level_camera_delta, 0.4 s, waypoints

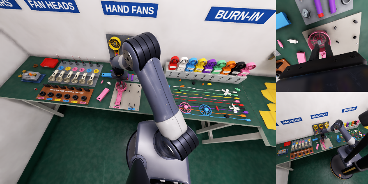R -129 668 465, 0 100 0, 99 0 -12, 21. Base. Camera 743, 0 87 49, 100 0 0

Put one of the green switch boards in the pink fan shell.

R640492493500502500500 B500500500
